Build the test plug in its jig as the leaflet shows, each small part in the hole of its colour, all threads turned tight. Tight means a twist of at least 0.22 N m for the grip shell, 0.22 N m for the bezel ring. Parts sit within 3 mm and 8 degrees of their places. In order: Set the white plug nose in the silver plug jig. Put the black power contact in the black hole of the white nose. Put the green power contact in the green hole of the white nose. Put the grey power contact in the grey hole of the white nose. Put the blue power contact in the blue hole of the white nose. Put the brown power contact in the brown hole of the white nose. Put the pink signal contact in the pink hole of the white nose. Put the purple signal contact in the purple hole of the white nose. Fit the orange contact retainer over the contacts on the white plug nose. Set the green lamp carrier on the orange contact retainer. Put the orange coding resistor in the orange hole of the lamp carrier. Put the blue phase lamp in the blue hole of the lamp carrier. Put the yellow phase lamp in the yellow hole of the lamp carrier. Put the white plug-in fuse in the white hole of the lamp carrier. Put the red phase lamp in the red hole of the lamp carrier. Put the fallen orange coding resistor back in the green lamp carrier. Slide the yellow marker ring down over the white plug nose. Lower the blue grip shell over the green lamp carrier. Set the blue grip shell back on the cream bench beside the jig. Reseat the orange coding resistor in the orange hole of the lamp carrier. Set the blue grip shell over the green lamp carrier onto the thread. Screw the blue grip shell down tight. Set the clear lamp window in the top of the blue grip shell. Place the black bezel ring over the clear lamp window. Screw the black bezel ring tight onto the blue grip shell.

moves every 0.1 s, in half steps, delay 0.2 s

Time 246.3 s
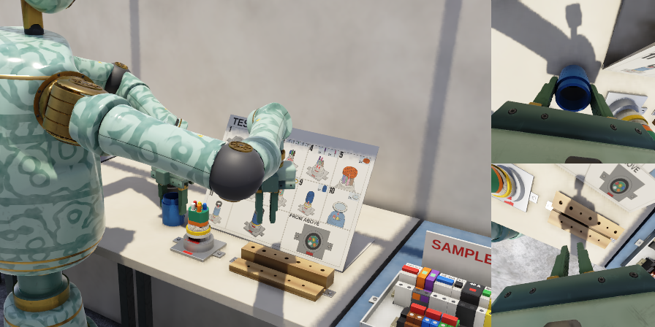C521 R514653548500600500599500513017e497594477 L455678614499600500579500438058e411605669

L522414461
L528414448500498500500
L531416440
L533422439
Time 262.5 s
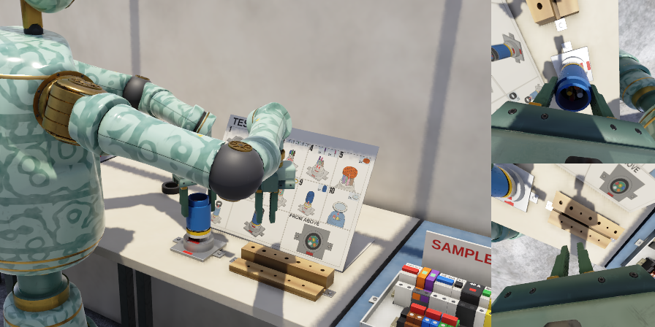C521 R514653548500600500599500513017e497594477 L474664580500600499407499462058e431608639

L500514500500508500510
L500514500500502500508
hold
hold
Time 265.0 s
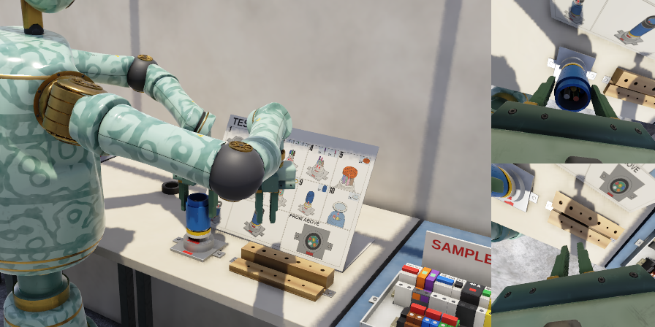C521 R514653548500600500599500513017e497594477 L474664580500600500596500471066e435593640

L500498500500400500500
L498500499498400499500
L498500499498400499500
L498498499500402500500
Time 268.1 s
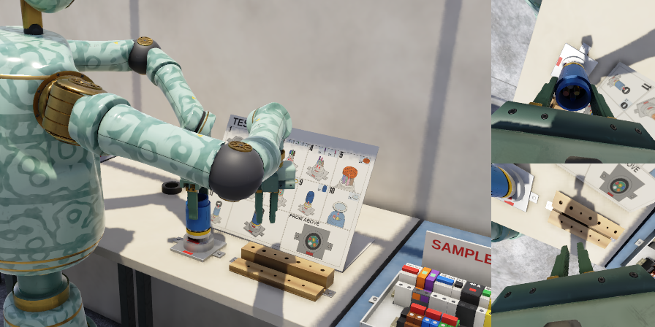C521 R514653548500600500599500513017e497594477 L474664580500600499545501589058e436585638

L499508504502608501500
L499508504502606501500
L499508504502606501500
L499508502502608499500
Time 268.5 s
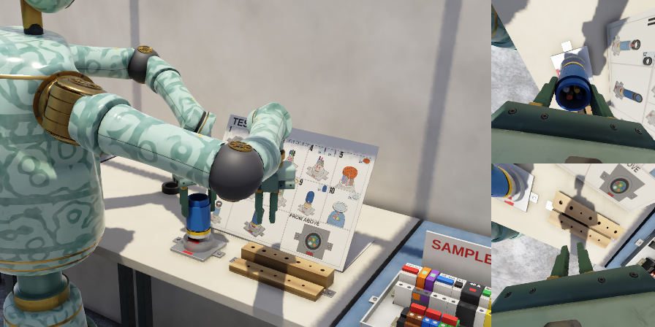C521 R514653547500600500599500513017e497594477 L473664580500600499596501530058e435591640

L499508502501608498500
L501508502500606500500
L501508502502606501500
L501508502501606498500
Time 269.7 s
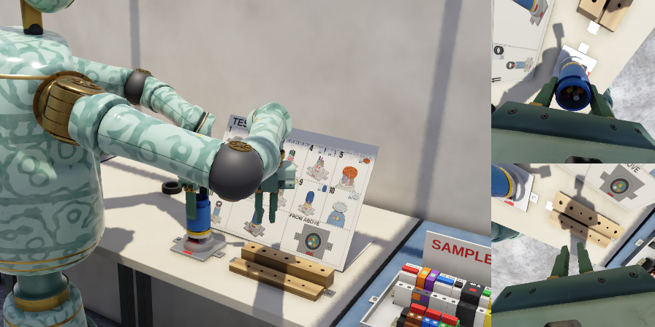C521 R514653548500600500599500513017e497594477 L473664580500600500446500416058e432605640

L498512499500580500500
L498516499500550500500
L498516499500526500500
L498516499500508500510
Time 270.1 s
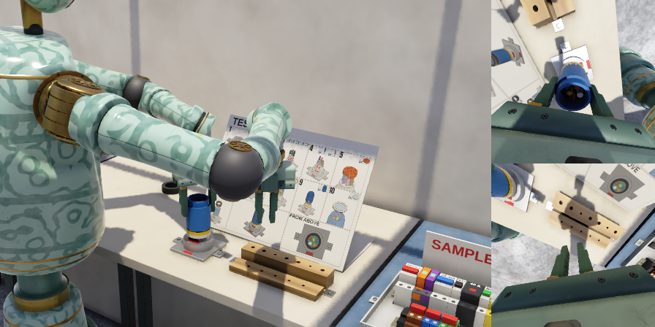C521 R514653548500600500599500513017e497594477 L474664580500600500406500466058e431608639

L498516499500500500509
hold
hold
hold
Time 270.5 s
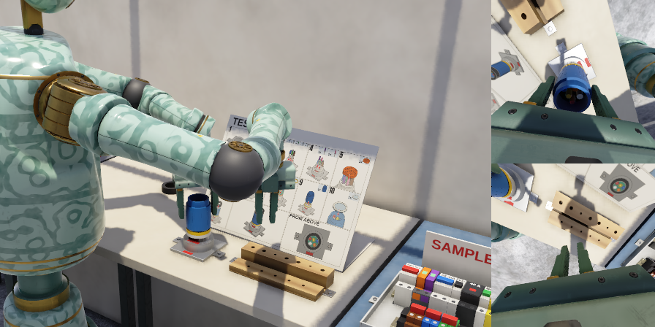C521 R514653548500600500599500513017e497594477 L473666580500600500404500472067e430610639

hold
hold
hold
L500492500500484500500
L500486500500464500500
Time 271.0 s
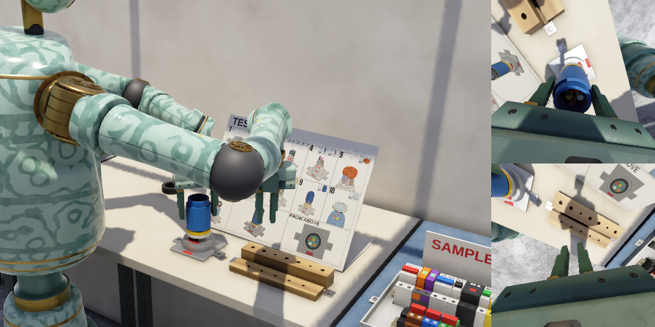C521 R514653548500600500599500513017e497594477 L473666580500600500404500472067e430610639

L500488500500438500500
L498496499498414499500
L498498499498404499500
L500498500500400500500
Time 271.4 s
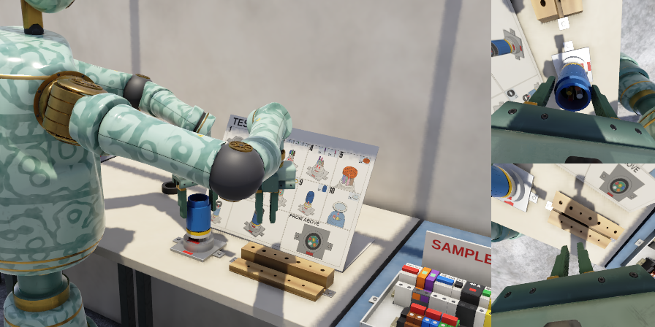C521 R514653548500600500599500513017e497594477 L473664580500600500426500433067e431606640

L500500500500400500500
L500500500500402500500
L500498500500402500500
L498498499500402500500
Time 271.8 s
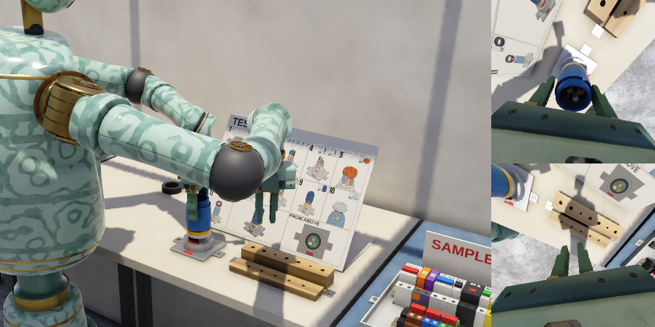C521 R514653548500600500599500513017e497594477 L474665580500600500494499400067e433602640

L498498499500400500500
L499500498500402500500
L501500498500402500500
L500500500500400500500
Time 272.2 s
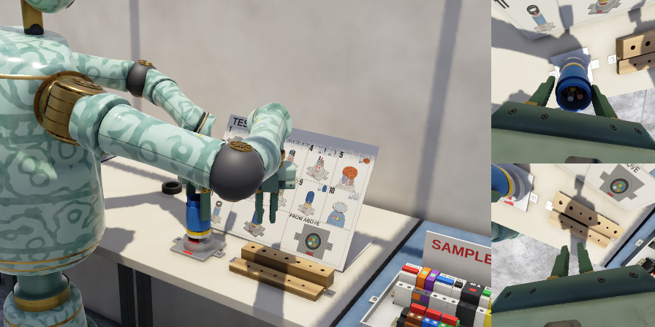C521 R514653548500600500599500513017e497594477 L473665580500600500564500423067e434597640

L499498502500402500500
L500498500500402500500
L500500500500400500500
L498500499500402500500
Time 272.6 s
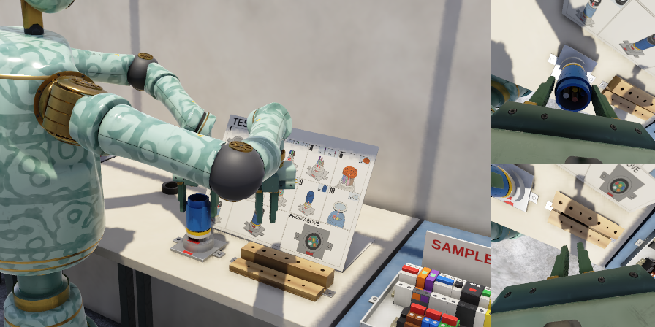C521 R514653548500600500599500513017e497594477 L474665580500600500599500489067e435592640

L498498499500402500500
L500498500500402500500
L500498500500400500500
L500500500500402500500
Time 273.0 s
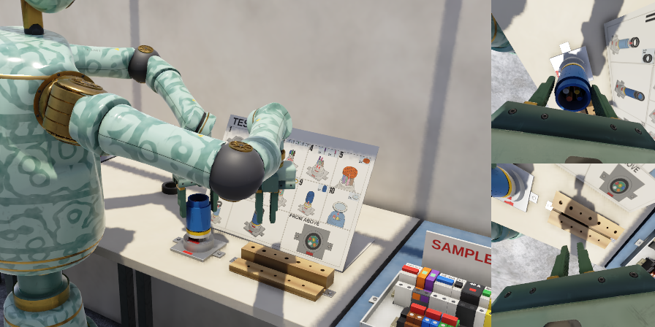C521 R514653548500600500599500513017e497594477 L474665580500600500579500561067e436587638

L498500499498402499500
L498498499498410499500
L500498500500442500500
hold
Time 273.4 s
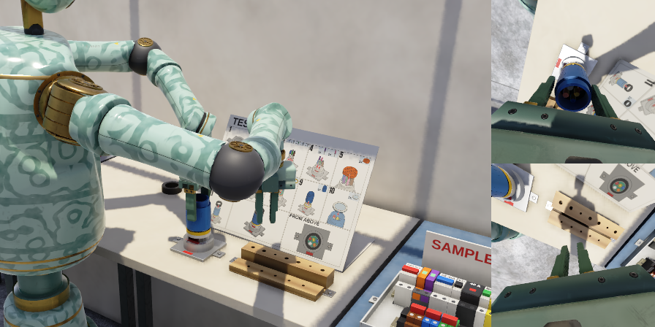C521 R514653548500600500599500513017e497594477 L474665580500600499518501598067e437582637

hold
L498500501500500500497
hold
L500498500500500500497
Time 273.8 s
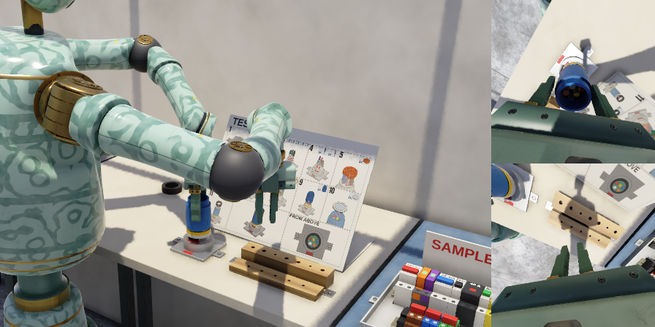C521 R514653548500600500599500513017e497594477 L474665580500600499509501600064e437581636

hold
L500500500500500500497
hold
L498500499500500500497
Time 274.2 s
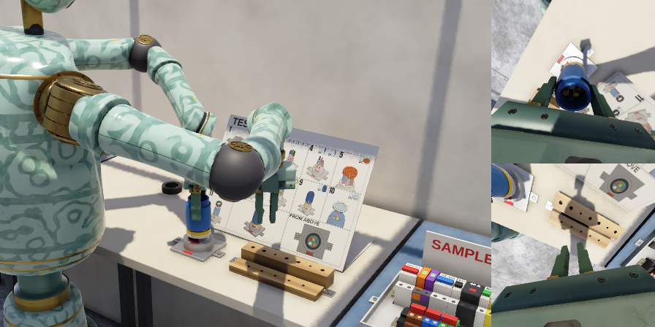C521 R514653548500600500599500513017e497594477 L474665580500600499509501600059e437581636

hold
hold
L498500499500500500496
L498500499500500500508
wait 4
L498504499500518500490
L498506499500538500500
L499508502500566500500
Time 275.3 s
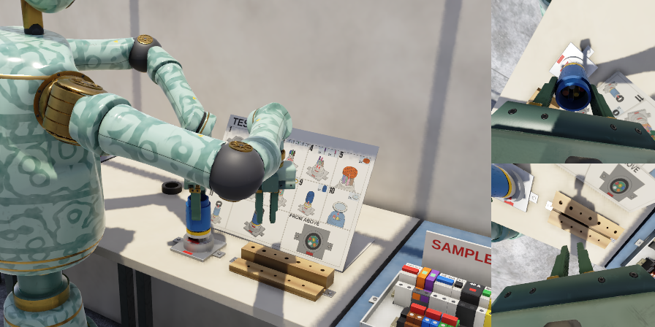C521 R514653548500600500599500513017e497594477 L474665580500600500515500599058e437581637

L499508502500592500500
L498508501500604500500
L498508501500606500500
L499508502500606500500e497524503
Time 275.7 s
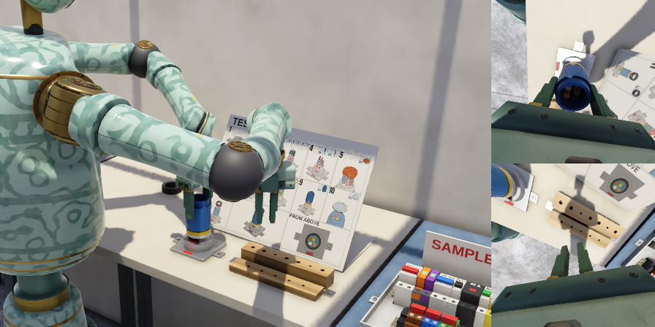C521 R514653547500600500599500513017e497594477 L474665580500600499570501571058e436586638

L499508502500608500500
L499508502501608498500
L499508502501604498500
L499508502500606500500
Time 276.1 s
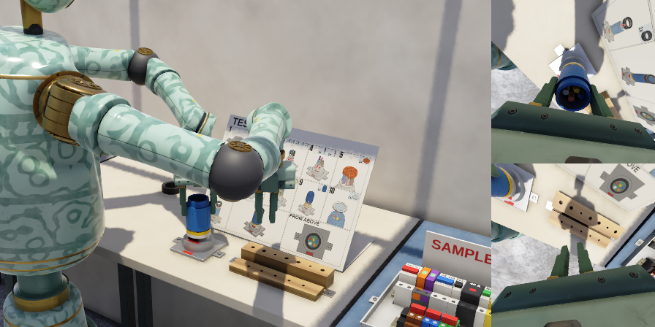C521 R514653547500600500599500513017e497594477 L473665580500600499600500498058e435591639

L499508502500608500500
L499508502501606498500
L499508502500606500500
L501508502500606500500
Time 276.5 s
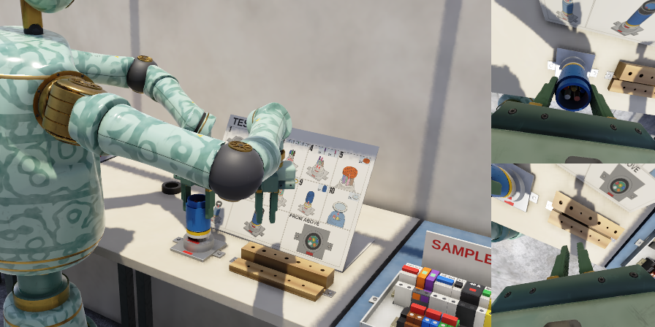C521 R514653548500600500599500513017e497594477 L473665580500600499568500427058e434596640

L499508502500606500500
L499508502500608500500
L500508500500606500500
L500508500500606500500
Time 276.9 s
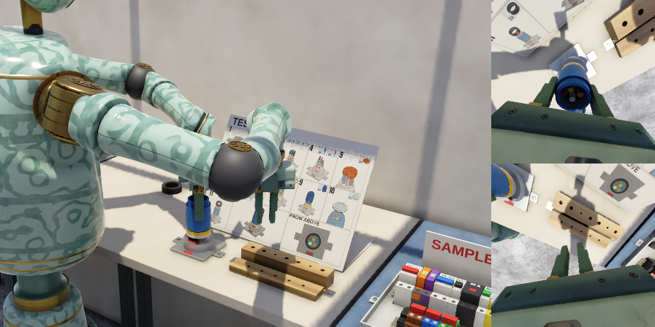C521 R514653548500600500599500513017e497594477 L473665580500600499494499400058e433601640

L500508500500606500500
L500508500500606500500
L498508499500602500500
L498512499500576500500
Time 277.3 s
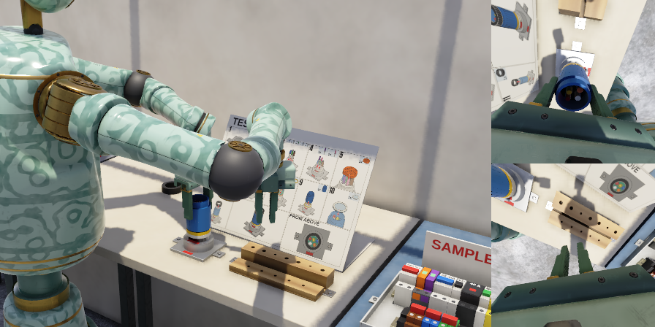C521 R514653548500600500599500513017e497594477 L474665580500600500424500436058e431605640

L498516499500552500500
L498516499500526500500
L498516499500508500510
L498516499500502500509
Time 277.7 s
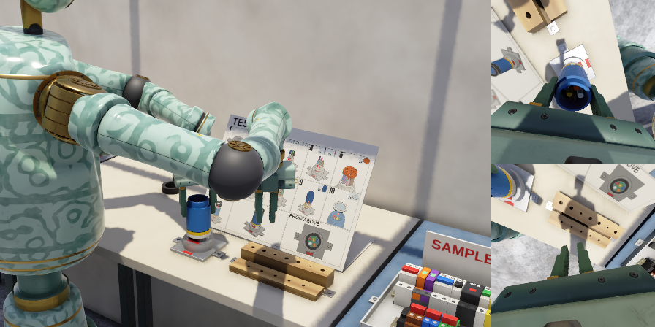C521 R514653548500600500599500513017e497594477 L474665580500600500404500471058e431608639

hold
L500502500500500500500
hold
hold
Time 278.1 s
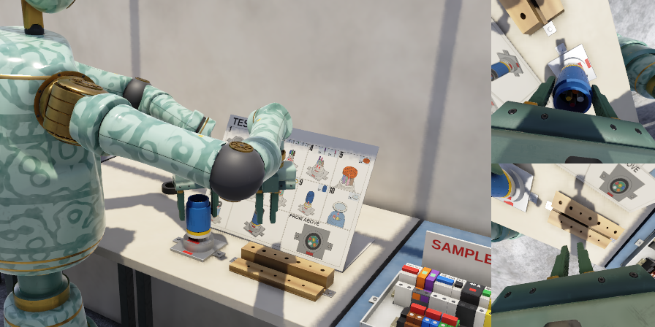C521 R514653548500600500599500513017e497594477 L473667580500600500404500472067e430609639

hold
hold
L500490500500484500500
L500484500500462500500
L498490499500432500500
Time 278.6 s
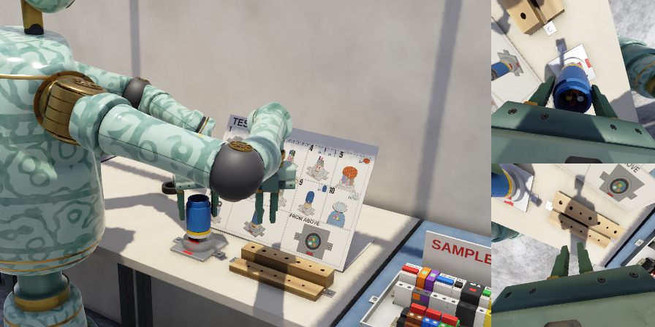C521 R514653548500600500599500513017e497594477 L474666580500600500405500467067e431608639

L498496499500406500500
L500498500500396500500
L500500500501392498500
L498500499501392498500
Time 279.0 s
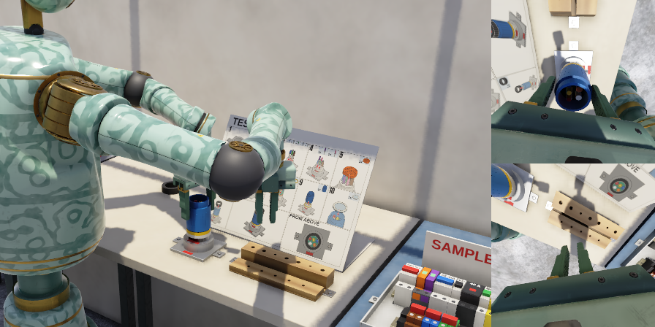C521 R514653548500600500599500513017e497594477 L474665580500600499444499417067e432604640

L498498499500392500500
L500498500498392499500
L500500500500392500500
L498500499500392500500
